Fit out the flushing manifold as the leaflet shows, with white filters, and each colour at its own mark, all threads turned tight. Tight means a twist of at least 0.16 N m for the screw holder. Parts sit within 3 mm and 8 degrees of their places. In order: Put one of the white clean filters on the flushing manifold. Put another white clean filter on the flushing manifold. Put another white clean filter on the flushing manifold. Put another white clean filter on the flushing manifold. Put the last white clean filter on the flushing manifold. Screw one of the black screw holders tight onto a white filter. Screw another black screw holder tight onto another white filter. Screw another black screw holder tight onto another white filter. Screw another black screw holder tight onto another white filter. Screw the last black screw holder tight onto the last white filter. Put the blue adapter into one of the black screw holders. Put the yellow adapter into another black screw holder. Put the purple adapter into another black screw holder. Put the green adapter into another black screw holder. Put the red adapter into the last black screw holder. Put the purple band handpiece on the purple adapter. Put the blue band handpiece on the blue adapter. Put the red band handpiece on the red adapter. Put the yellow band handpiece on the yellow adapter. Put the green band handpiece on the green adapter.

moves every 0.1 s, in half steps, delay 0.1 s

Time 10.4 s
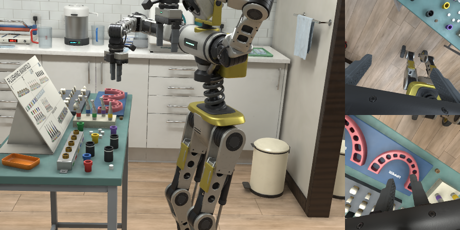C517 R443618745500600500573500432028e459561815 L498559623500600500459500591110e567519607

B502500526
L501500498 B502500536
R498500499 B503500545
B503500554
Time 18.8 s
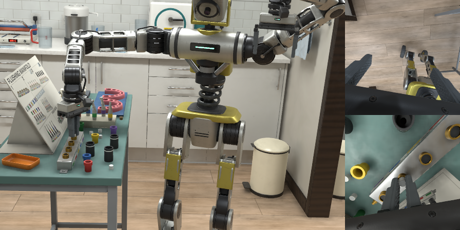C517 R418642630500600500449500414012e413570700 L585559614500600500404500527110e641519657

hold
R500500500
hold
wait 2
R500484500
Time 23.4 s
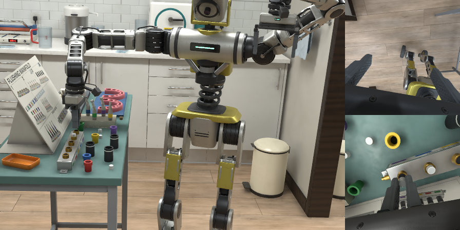C517 R418639644500600500495500400013e411568714 L585559614500600500404500527110e641519657

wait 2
R500506500
R502512501
R502514501
R500512500
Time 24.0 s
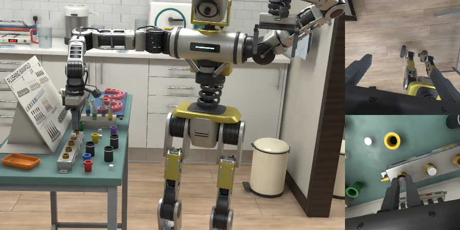C517 R418641644500600500494500400013e411568714 L585559614500600500404500527110e641519657

R500508500
R500506500
hold
hold
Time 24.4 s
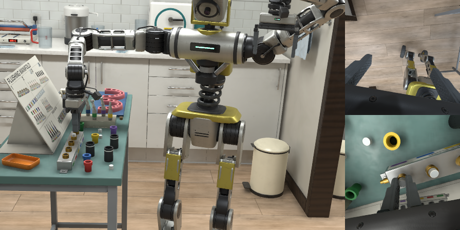C517 R418642644500600500495500400013e411569714 L585559614500600500404500527110e641519657

R500502500500500500513
hold
hold
hold
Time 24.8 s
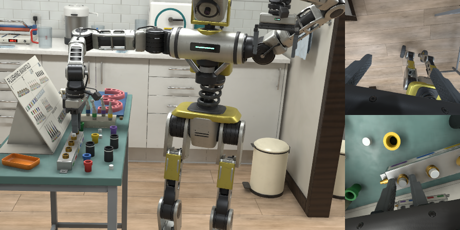C517 R418643644500600500495500400026e411569714 L585559614500600500404500527110e641519657

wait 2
R502482501500502500500
R505466510500510500503
R522470535500536500500
R538484563500562500500
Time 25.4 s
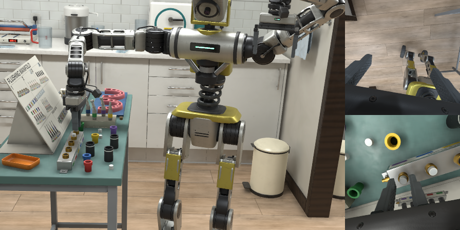C517 R418639645500600500491500400029e411568715 L585559614500600500404500527110e641519657

R549500580500580500500
R552514589500588500500
R552526586500586500500
R546534575501576498500
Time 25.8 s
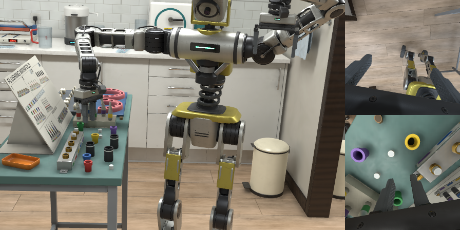C517 R428639661499600500440499420029e413568730 L585559614500600500404500527110e641519657

R530538548501550498500
R513536522500522500500
R505522507500506500500
hold
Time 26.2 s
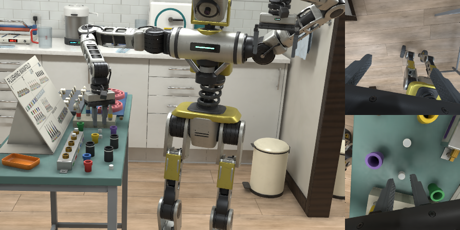C517 R435646672499600500414499448029e414568737 L585559614500600500404500527110e641519657

R500500500
hold
R498502499
R500514500
R500526500
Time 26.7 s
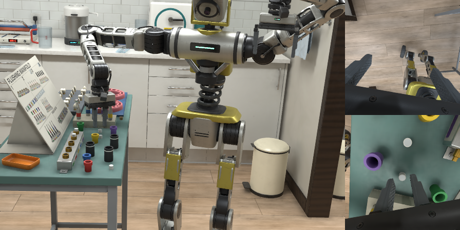C517 R435647672500600500414500449029e414568737 L585559614500600500404500527110e641519657

R500526500
R500518500
hold
R500502500
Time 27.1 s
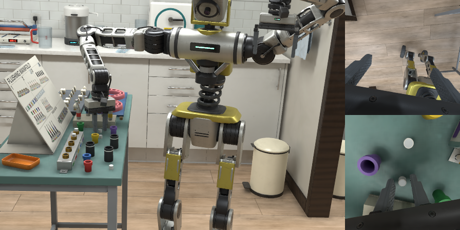C517 R435652672500600500414500449029e414569735 L585559614500600500404500527110e641519657

R500502500501500498471
hold
R500500500
hold
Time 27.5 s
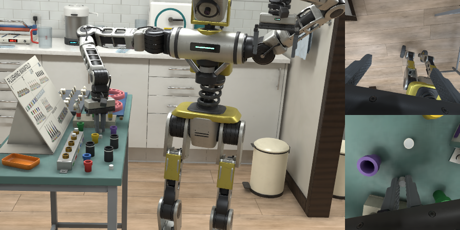C517 R435652672500600501414501448013e414569735 L585559614500600500404500527110e641519657

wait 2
R496480489499498502500
R493462472500494500500
R484454443500488500500
R476456418500480500500
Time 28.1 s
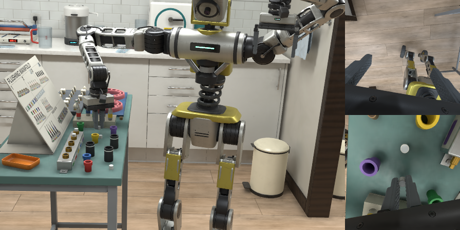C517 R434647668500600500416500446012e413569734 L585559614500600500404500527110e641519657

R474460405500476500500e491496423 Le498500499
R474466402500476500500
R471470400499476502500
R472476398500476500500
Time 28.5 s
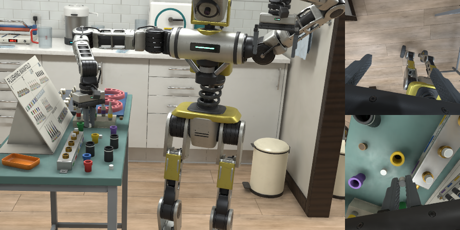C517 R428639648500600501427501432012e411568718 L585559614500600500404500527110e641519657

R472480398500476500500
R471486400499476502500
R473496407497476500500
R478508419497480500500e525502423
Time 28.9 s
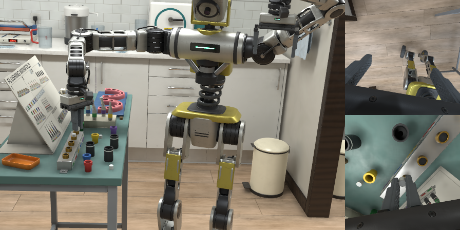C517 R421635626500600501440501420012e414568699 L585559614500600500404500527110e641519657

R484520449499488502500
R493526478499494502500
R495520496
R497508500
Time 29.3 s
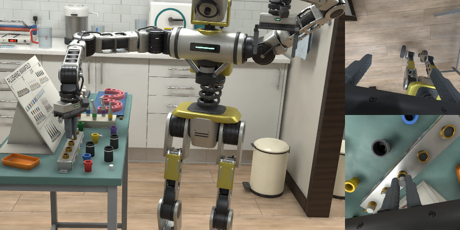C517 R419639616500600500447500415012e418569687 L585559614500600500404500527110e641519657

hold
hold
R502506501
R502510501
R502512501
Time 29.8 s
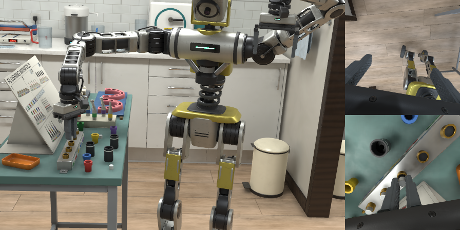C517 R419640616500600500447500415012e418570687 L585559614500600500404500527110e641519657

R500510500
R500510500
R500508500
hold
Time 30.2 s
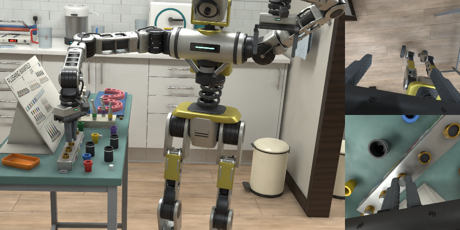C517 R419642616500600500447500415012e418571687 L585559614500600500404500527110e641519657

hold
R500502500500500500514
hold
hold
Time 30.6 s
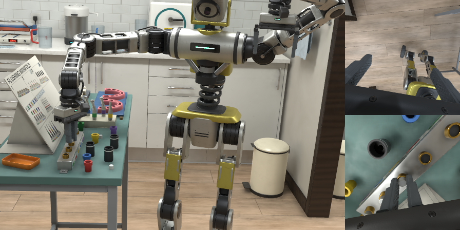C517 R419643616500600500447500415027e418571687 L585559614500600500404500527110e641519657

hold
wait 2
R502482504
R505466510500502500500
R516466536500512500500
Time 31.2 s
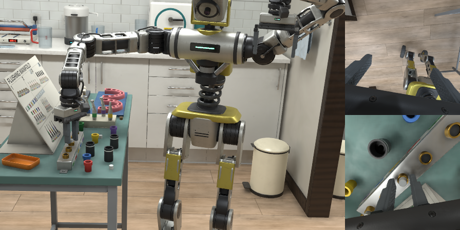C517 R419641617500600500447500415026e418570687 L585559614500600500404500527110e641519657

R531478565500520500500
R539492585500524500500
R543502594500528500500
R545512598501530498500
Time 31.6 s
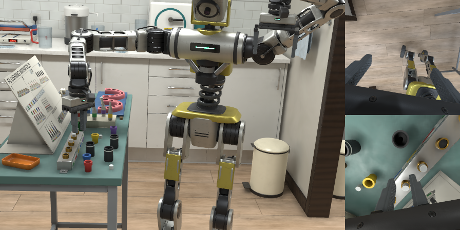C517 R425636629500600499437500422026e413568699 L585559614500600500404500527110e641519657

R545520598503528500500
R543528591503526500500
R538534578501522498500
R523538550501514498500
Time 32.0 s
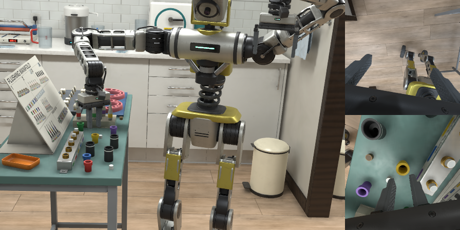C517 R435640649499600500422500437026e411569715 L585559614500600500404500527110e641519657

R510536522500506500500
R503522505500502500500
hold
hold
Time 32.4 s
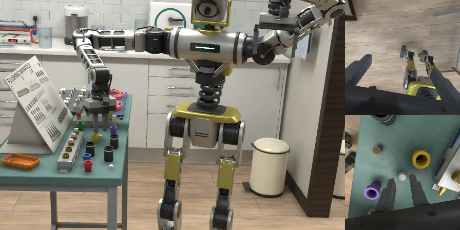C517 R438647656500600500418500443026e411570719 L585559614500600500404500527110e641519657

R500514500
R500526500
R500526500
R500518500e499498492
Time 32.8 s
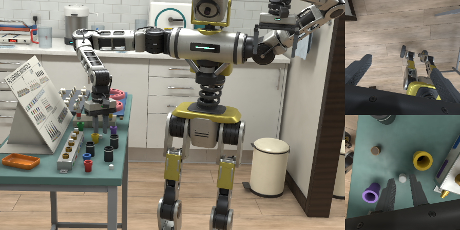C517 R438650656500600500418500443026e411571719 L585559614500600500404500527110e641519657

R500510500
hold
hold
R500500500500500500474
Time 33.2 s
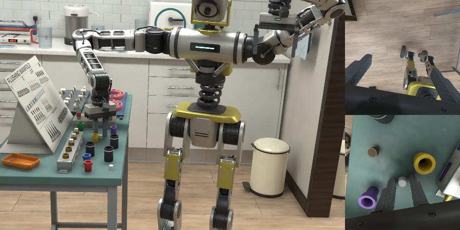C517 R438652656500600500418500443026e411571717 L585559614500600500404500527110e641519657

hold
hold
hold
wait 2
R500474497
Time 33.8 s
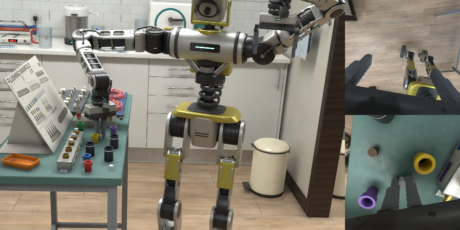C517 R438652656500600500418500443013e411571717 L585559614500600500404500527110e641519657

R496450489500498500500
R486438461500492500500
R477440432500486500500
R472450411500480500500
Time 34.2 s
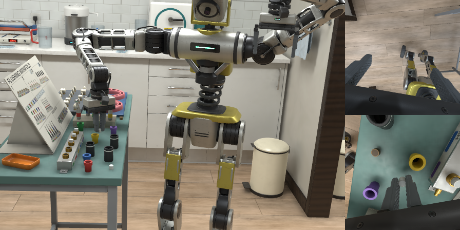C517 R437644652500600500420500441013e411569717 L585559614500600500404500527110e641519657

R468462403500478500500
R467472399500478500500e514488414
R466480396500478500500e520490411
R465490395499478502500e528496410
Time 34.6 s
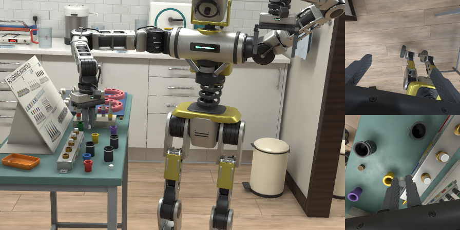C517 R430635632501600500430501429013e413567701 L585559614500600500404500527110e641518657

R465498397499478502500
R465508403499478502500
R470520415499482502500
R481530446499488502500
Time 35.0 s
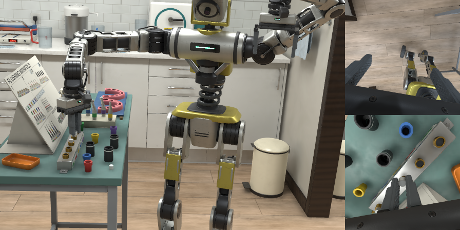C517 R422634610501600501443501418013e421568681 L585559614500600500404500527110e641519657

R490532475
R495522493
hold
hold
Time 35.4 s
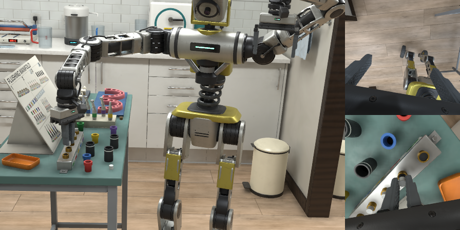C517 R419639602500600500447501415013e426571673 L585559614500600500404500527110e641519657

hold
R499506502
R499512502
R500514500
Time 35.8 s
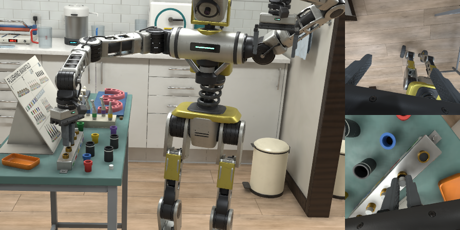C517 R419640602500600500447500415013e426571673 L585559614500600500404500527110e641519657

R500510500
R500508500
R500506500
hold
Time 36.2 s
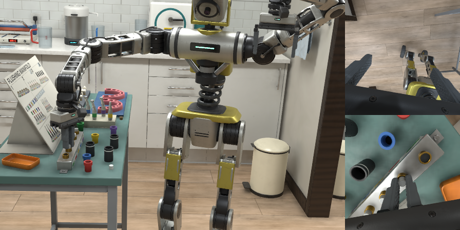C517 R419642603500600500447500415013e426573673 L585559614500600500404500527110e641519657

R500502500
hold
hold
R500502500500500500513
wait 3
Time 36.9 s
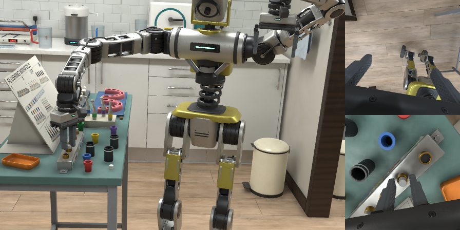C517 R419643603500600500447500415026e426573673 L585559614500600500404500527110e641519657

hold
hold
R503482500
R510468498500500500503
R532468488
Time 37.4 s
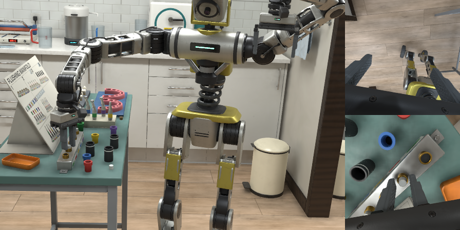C517 R419641603500600500447500415026e426572673 L585559614500600500404500527110e641519657

R560478478
R582492468
R591502466
R594512466
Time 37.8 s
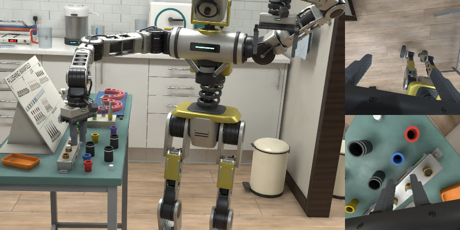C517 R431637598500600500447500415029e429570669 L585559614500600500404500527110e641519657

R591518466
R584528468
R573534474
R546536484
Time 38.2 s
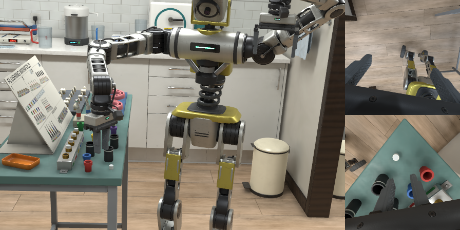C517 R451641590500600501447500415029e438573660 L585559614500600500404500527110e641519657

R519532493
R504520498
hold
hold
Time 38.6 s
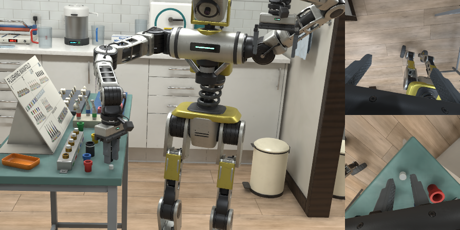C517 R457647588500600500447500415029e443576657 L585559614500600500404500527110e641519657

hold
R500514500
R500526500
R500528500500498500500
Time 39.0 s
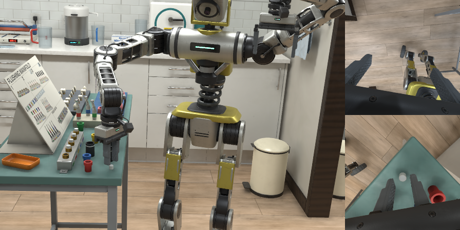C517 R457649588500600500447500415029e443577657 L585559614500600500404500527110e641519657

R500518497
R500510500
hold
hold
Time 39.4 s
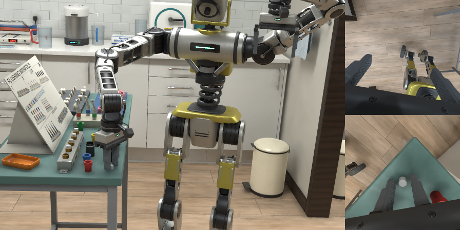C517 R457652588500600500448500415029e444579656 L585559614500600500404500527110e641519657

R500500500500500500471
hold
hold
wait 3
R490482499
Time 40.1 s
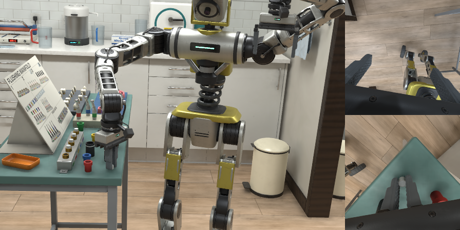C517 R457652588500600500448500415013e444579656 L585559614500600500404500527110e641519657

R479466500
R455456500
R433454500
R418456500
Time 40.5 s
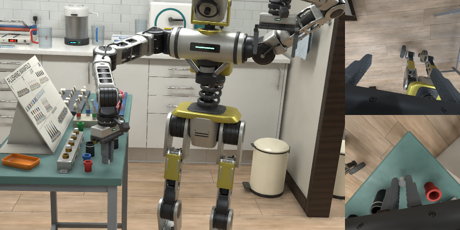C517 R452646588500600500448500415013e441576658 L585559614500600500404500527110e641519657

R415462500
R412468500
R412476500
R423488499
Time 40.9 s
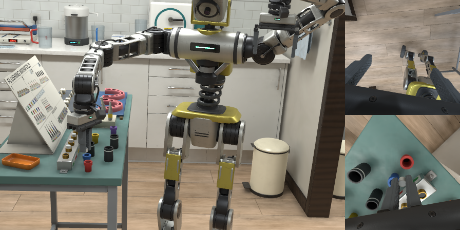C517 R433638588500600500448500415013e439573659 L585559614500600500404500527110e641519657

R439500500
R465514501
R487522499
R496516499
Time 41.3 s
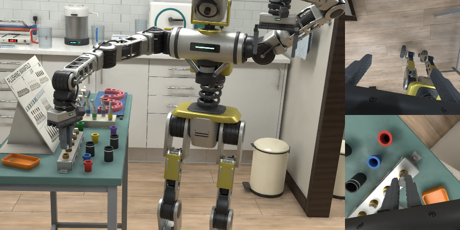C517 R420637589501600500448500415013e442574657 L585559614500600500404500527110e641519657

hold
R500500500
hold
R500500500
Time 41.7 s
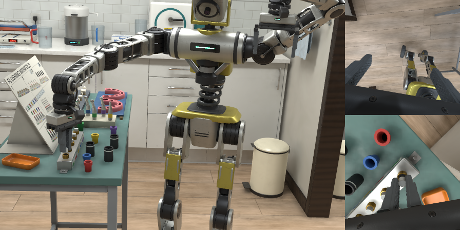C517 R420639589500600500448500415013e444575656 L585559614500600500404500527110e641519657

hold
R500506500
R500510500
R501512498
R501510498
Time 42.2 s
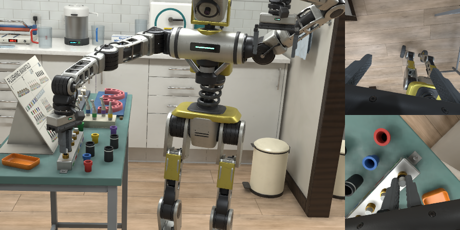C517 R420641589500600500448500415013e444575656 L585559614500600500404500527110e641519657

R500510500
R500508500
hold
hold
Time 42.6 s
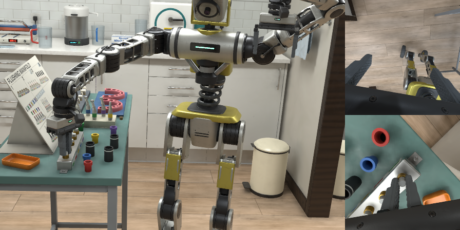C517 R420642588500600500448500415013e445576655 L585559614500600500404500527110e641519657

R500502500
hold
R500502500500500500513
hold
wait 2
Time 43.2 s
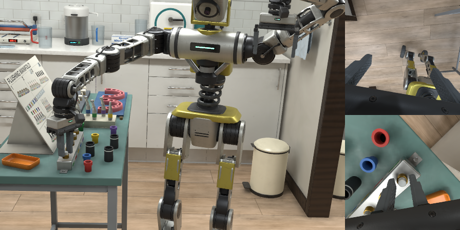C517 R420643588500600500448500415026e445577655 L585559614500600500404500527110e641519657

hold
hold
R500480500
R506462502500496500516
R522458511500480500500
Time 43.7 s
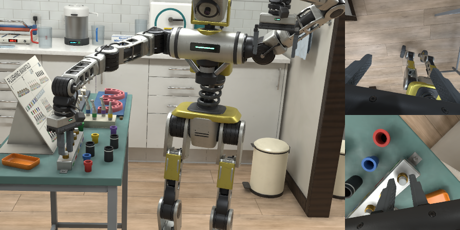C517 R420640588500600500448500414027e444576655 L585559614500600500404500527110e641519657

R540462522500462500500
R557470532500448500500e445470545
R573480538500434500500e455474543
R582490543501424498500e465484536
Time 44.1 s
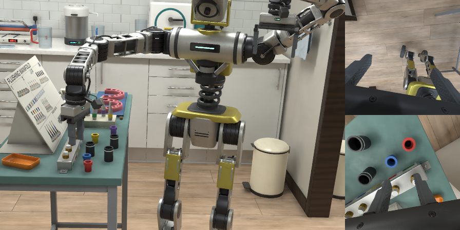C517 R430633593499600500477499403042e433569664 L585559614500600500404500527110e641519657

R585498543501420498500
R579510540501426498500
R570520535501436498500
R548528524501456498500
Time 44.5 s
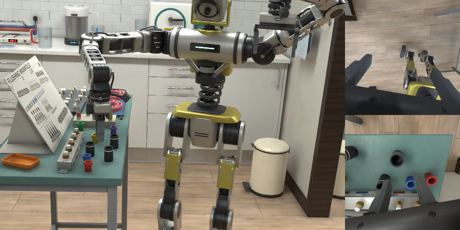C517 R448633602499600499533500405042e428567670 L585559614500600500404500527110e641519657

R523530513501480498500
R507522504500494500500
R503510500500498500500
R500502500
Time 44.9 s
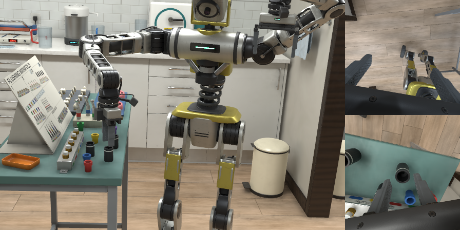C517 R452638604500600500546500411042e427570671 L585559614500600500404500527110e641519657

hold
hold
hold
R500520500
R501538498
